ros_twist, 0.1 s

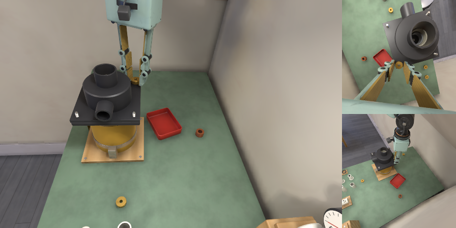R 779 -556 228, -2 2 -100, 41 91 1, 35. Camera 250 -584 581, 70 -13 -70, -10 -99 9

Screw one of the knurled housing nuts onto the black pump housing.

twist: {linear: {x: 0.004, y: -0.002, z: 0.053}, angular: {x: 0.07, y: -0.06, z: 1.48}}
gripper: {position: 0.035}
